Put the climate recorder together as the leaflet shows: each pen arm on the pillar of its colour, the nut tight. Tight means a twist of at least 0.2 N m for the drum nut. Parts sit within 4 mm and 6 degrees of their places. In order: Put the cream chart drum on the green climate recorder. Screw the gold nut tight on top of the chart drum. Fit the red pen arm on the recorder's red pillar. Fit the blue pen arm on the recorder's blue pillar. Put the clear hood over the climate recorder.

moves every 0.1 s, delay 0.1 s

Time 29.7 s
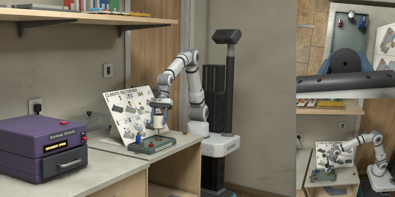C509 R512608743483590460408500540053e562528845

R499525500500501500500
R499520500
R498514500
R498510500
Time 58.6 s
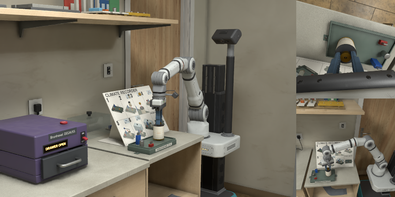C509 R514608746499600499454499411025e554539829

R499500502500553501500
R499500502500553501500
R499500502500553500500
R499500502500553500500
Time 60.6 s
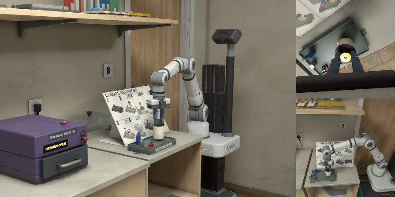C509 R513608746499600499595501530025e554539829

R499499501499548500510
R499499501500530500508
hold
hold
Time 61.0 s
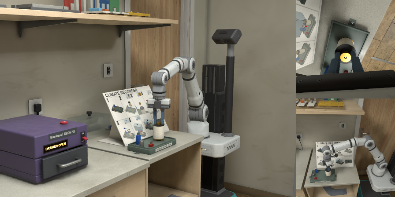C509 R513608746499600499597501476025e554539829

R500500500500496501500
R501500500500477500500
R501500500500456500500
R500500500500446500500
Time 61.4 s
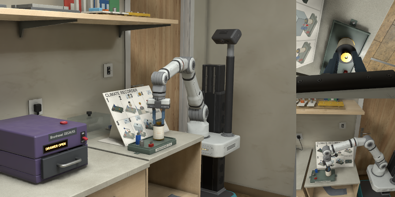C509 R513608746499600499599501490033e554539829

R500500500500445500500
R500499500500445500500
R500499500501445500500
R500500500501445500500
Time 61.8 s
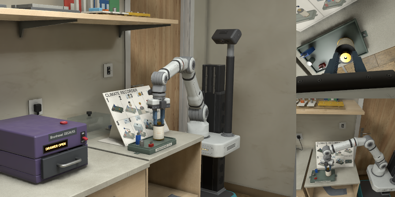C509 R513608746499600499568502573033e554539829

R500500500500444500500
R500500501500444500500
R500500501501445500500
R500500500501445500500
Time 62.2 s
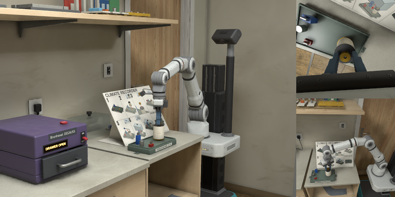C509 R513608746499600499491501600033e554539829

R500499500500445500500
R500499500500445500500
R500500500501445500500
R500500500501444500500
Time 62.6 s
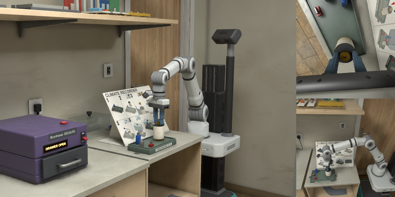C509 R513608746499600499427500568033e554538830

R500500500500444500500
R500500500500445500500
R500500500501445500500
R500500500501445500500
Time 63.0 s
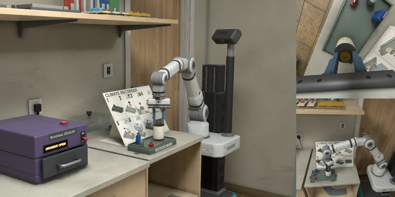C509 R513608746499600499400499491033e554539829

R500499500500445500500
R500499500500445500500
R500500501500445500500
R500500500500444500500
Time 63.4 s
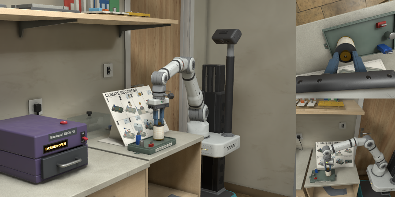C509 R513608746499600499440498420033e554539829

R500499500500444500500
R501500500501445500500
R500500500501445500500
R500500500500445500500
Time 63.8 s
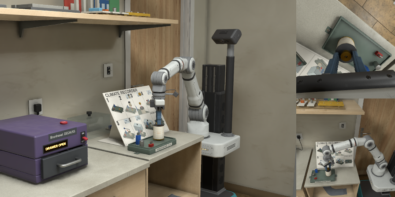C509 R513608746499600500529500404033e554539829

R500500501500449500467
R500500500500468500500
R499500500500488500500
R499500500
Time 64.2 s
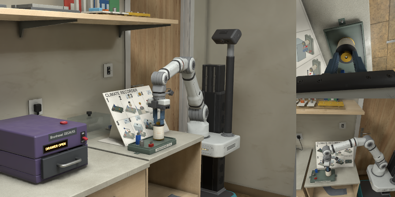C509 R513608746499600499577501436029e554539829

hold
hold
hold
hold
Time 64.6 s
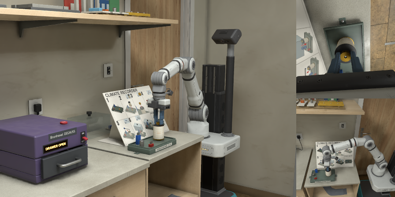C509 R513608746499600499579500438023e554539829

R499500501500524500500
R499500501500547500500
R499500501500556500500
R499500501500557500500
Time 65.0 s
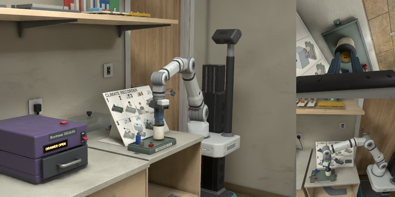C509 R513608746499600499554500416023e554539829

R499500501500557500500
R499500501500556500500
R499500501499556501500
R499500501499557501500
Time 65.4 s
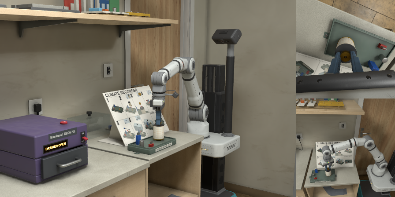C509 R513608746499600499464499407023e554539829

R499500501500557500500
R499500501500557500500
R499500500500556500500
R499500500500556500500
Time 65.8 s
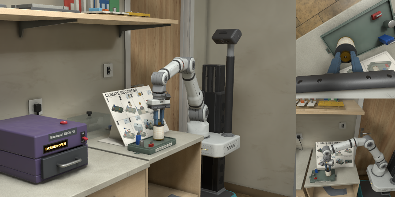C509 R513608746499600499406499465023e554539829

R499500500499557500500
R498500500499557500500
R498500500500557500500
R498500500500557500500
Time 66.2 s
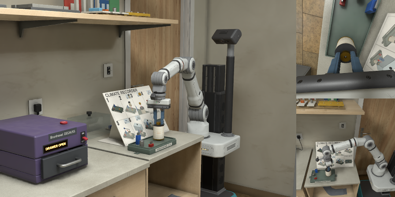C509 R513608746499600499411500546023e554539829

R498499500499556501500
R498499501499556501500
R498499501500557501500
R498499501500557500500
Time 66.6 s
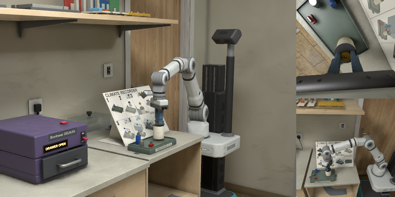C509 R514608746499600499464500593023e554539829

R498499501500557500500
R498499501500557501500
R498499501500556501500
R498499501500556501500
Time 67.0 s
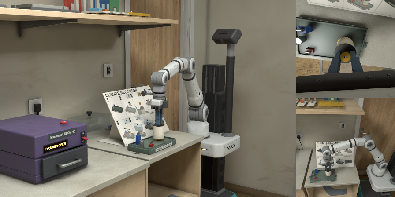C509 R513608746499600499546501589023e554539829

R498499501499557501500
R498499501499557501500
R498499501500557501500
R498499501500553501510
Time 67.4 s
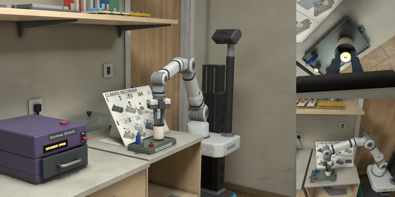C509 R513608745499600499599501515023e554539829

R498499501500533501500
R498499501500512501500
R499499501
R500500501500497500500
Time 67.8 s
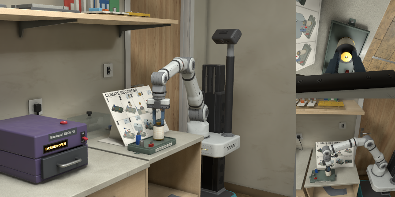C509 R513608746499600499597501476033e554539829

R500500500500478500500
R500500500500458500500
R501500500501449500500
R500499500501447500500
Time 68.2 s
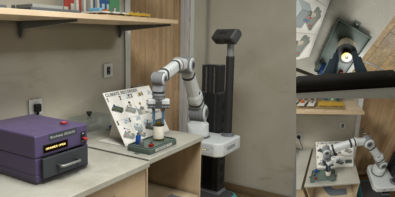C509 R513608746499600499598501518033e554539829

R500499500500446500500
R500500501500446500500
R500500501500447500500
R500500500500447500500
